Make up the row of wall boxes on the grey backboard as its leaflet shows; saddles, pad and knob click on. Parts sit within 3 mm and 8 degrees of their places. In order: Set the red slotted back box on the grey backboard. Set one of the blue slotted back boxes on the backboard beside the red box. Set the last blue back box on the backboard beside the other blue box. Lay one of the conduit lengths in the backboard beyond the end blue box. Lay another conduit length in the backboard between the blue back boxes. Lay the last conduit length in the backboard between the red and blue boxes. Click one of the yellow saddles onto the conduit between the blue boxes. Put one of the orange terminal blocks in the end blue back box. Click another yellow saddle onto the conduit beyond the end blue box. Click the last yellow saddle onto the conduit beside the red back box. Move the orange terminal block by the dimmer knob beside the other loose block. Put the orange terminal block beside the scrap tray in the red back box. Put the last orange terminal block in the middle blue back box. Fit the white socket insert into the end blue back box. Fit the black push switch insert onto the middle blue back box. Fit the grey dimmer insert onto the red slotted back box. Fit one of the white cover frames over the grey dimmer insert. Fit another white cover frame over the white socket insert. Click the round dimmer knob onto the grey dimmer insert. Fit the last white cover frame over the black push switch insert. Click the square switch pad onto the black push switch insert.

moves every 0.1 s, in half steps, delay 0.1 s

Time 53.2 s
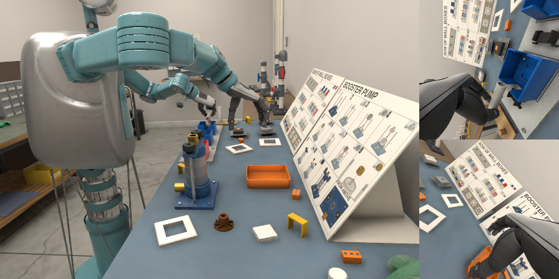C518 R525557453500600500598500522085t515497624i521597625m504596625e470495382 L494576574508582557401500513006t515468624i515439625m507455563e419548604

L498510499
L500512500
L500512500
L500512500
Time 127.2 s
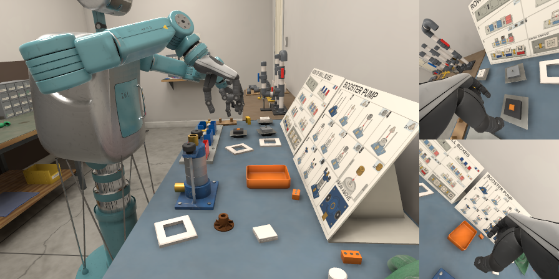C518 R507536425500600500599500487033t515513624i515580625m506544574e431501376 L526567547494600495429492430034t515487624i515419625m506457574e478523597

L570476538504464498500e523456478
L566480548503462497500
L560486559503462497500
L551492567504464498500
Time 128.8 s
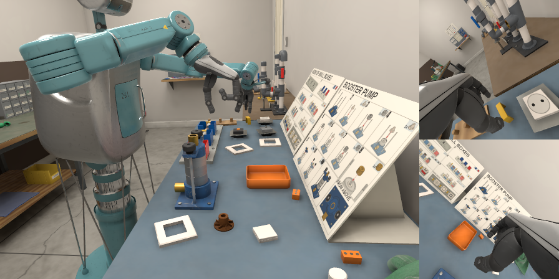C518 R507537425500600500599500487033t515513624i515580625m506544574e431501376 L543577592500600500515500401034t515487624i515419625m506457574e480521595

L500514500
L501506498
L501502498
hold
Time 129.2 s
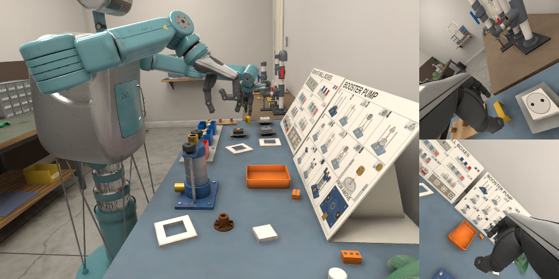C518 R507537425500600500599500487033t515513624i515580625m506544574e431501376 L543579592500600500515500401034t515487624i515419625m506457574e480522594

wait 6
L500512500
L500526500
L500532500
L500526500t500497500i500503500
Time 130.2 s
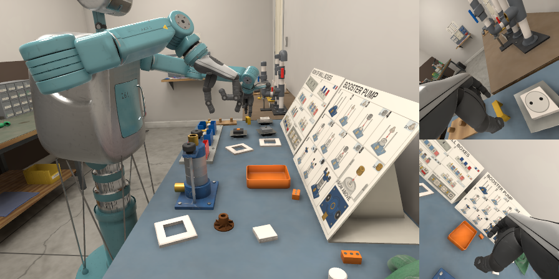C518 R507537425500600500599500487033t515513624i515580625m506544574e431501376 L543582592500600500515500401034t515487624i515419625m506457574e480524593

L500518500t500495500i500505500
L500510500i500505500
L500506500t500496500i500505500
Lt500496500i500505500
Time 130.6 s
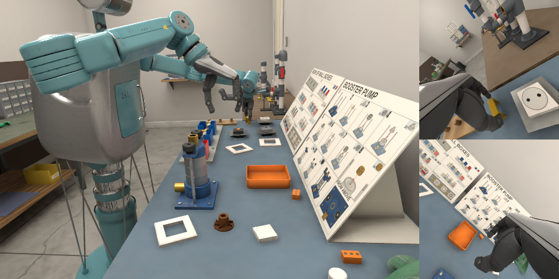C518 R507537425500600500599500487033t515513624i515580625m506544574e431501376 L544585592500600500515500401028t515483624i515423625m506457574e480525592

Li500505500
Lt500497500i500505500
Lt500501500i500501500
Lt501484497i502516496m500500498
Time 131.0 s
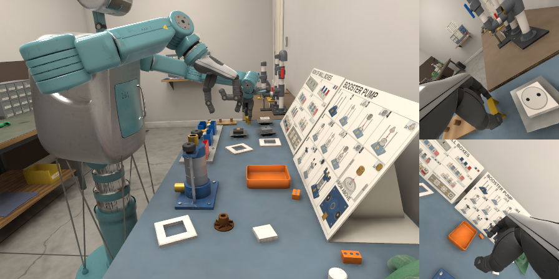C518 R507537425500600500599500487033t515513624i515580625m506544574e431501376 L544586592500600500515500401024t515481624i515427625m506457574e480525592

Lt503467490i505532489m500500497
Lt505456482i507541481m500500497
Li505540481m500500497
Lt506456482i503541480m500500497
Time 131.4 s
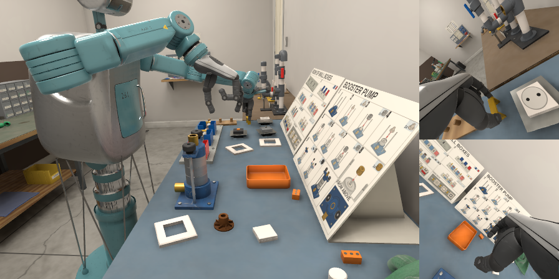C518 R507537425500600500599500487033t515513624i515580625m506544574e431501376 L543586592500600500515500401020t515478624i518430625m506457571e480525592

Lm500500497
L500490500500502500500m500500497
L498472499500506500500
L500456490500514500500m500500497
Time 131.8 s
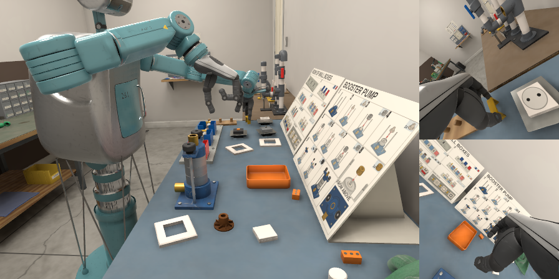C518 R507537425500600500599500487033t515513624i515580625m506544574e431501376 L543583592500600500513500401020t515478624i515430625m506457567e480524594

L499446479500522500500e498472522
L501446457500528500500t505456481m500500497
L499454435500534500500
L497466418500538500500
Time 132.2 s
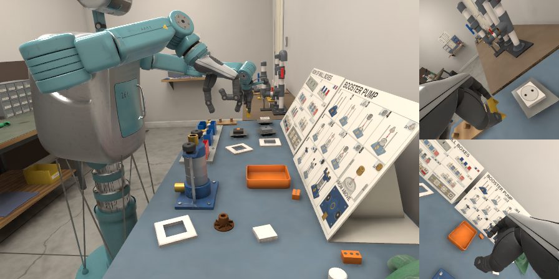C518 R507536425500600500599500487033t515513624i515580625m506544574e431501377 L543573583500600500494500400020t515478624i515430625m506457564e480520596

L495472411500538500500m500499499
L487476408500538500500
L479480408499540502500e510492485
L470486409499540502500e510482488
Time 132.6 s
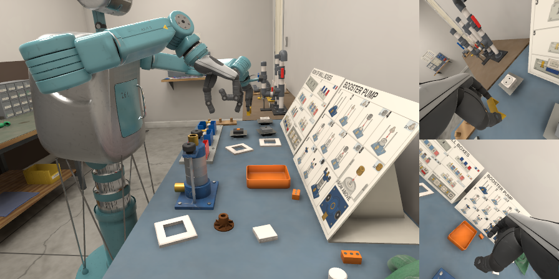C518 R507537425500600500599500487033t515513624i515580625m506544574e431501377 L541567564500600500466500406020t515478624i515430625m506456563e481519593

L465490413500540500500e512470489
L458494415500538500500e512470489
L451498417499538502500e511472486
L450500419499540502500e511478483
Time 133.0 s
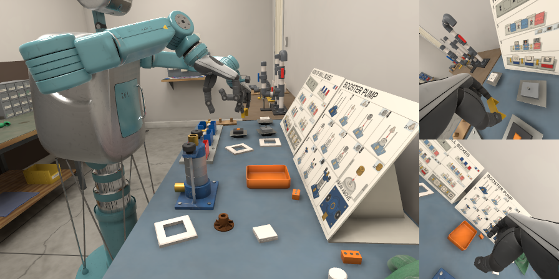C518 R507537425500600500599500487033t515513624i515580625m506544574e431501376 L532566546500600500440500420020t515478624i515430625m506456563e484513591

L449498420499540502500e509488479
L447500419499538502500e508498473
L447500419499538502500e509500469
L446502421500540500500
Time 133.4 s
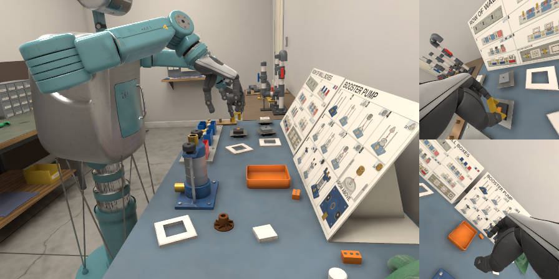C518 R507536425500600500599500487033t515513624i515580625m506544574e431501377 L521566529500600500420500440020t515478624i515430625m506456563e486511585

L443500424500540500500
L440500428499538502500
L434500432499538502500e508496465
L426500438500540500500e509476463
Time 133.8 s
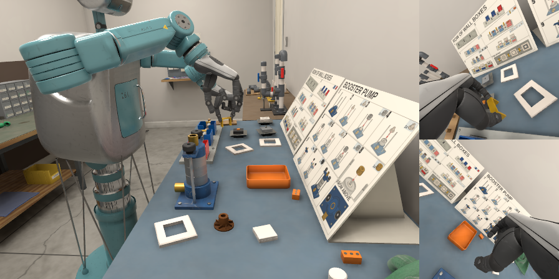C518 R507536425500600500599500487033t515513624i515580625m506544574e431501376 L508566514500600500406500465020t515478624i515430625m506456563e488512578

L422500447500540500500e508476465
L421502455500538503500e505490468
L423506461500534503500e504504470
L437516470500532500500e502512476
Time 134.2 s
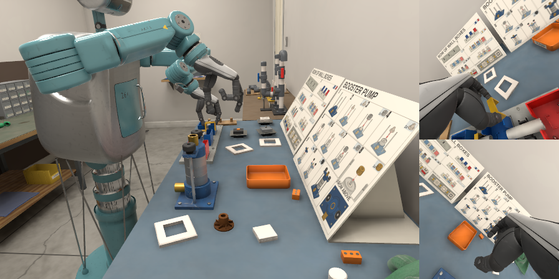C518 R507537425500600500599500487033t515513624i515580625m506544574e431501376 L492566504500600501400500492020t515478624i515430625m506456563e489509571

L455532479500528500500e498518486
L474538487499522502500e497518495
L488536493499516502500
L496528499
